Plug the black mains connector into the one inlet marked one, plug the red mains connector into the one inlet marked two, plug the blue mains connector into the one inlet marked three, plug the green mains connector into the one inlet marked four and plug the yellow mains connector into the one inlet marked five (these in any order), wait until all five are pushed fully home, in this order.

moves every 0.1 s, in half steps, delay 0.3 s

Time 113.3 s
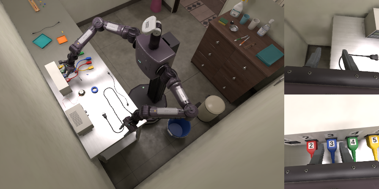C564 R346865473454582468443500582037e430778546 L481835334447576463443500582052e593774355

R599446468507484495500e513476522
R610456456508480496504e505480507
R613470446507468498500e500486497
R615486437505456497506
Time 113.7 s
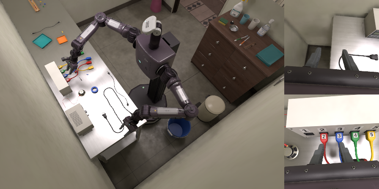C564 R361851470457584467437498578037e434773553 L481835334447576463443500582052e593774355

R615496431505452497500
R616502427504452498500
R614504426504452498500
R613504427504454498504e477486447
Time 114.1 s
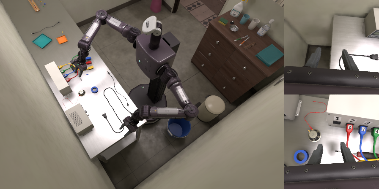C564 R385846458468586461419496558043e433771553 L481835334447576463443500582052e593774355

R611504429506454499500e476482438
R613504430504454498500e477488434
R613506430503454497500e478494432
R613504430498454496500e482496428
